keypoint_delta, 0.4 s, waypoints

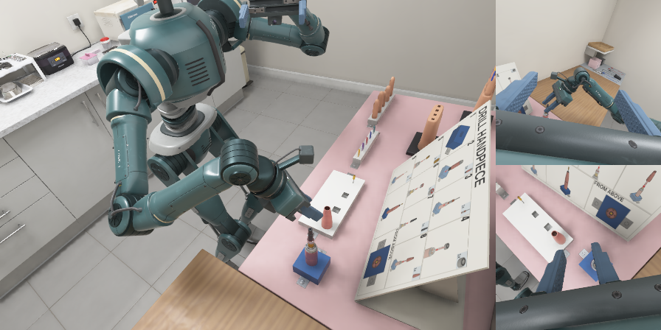R 49 491 390, 56 82 14, 32 -6 -94, 37. L 17 198 652, -13 7 -99, -99 -6 13, 110. Base. Camera 1471, -11 67 74, 99 16 0

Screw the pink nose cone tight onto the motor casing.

R550507533432528498455528490 B500500500
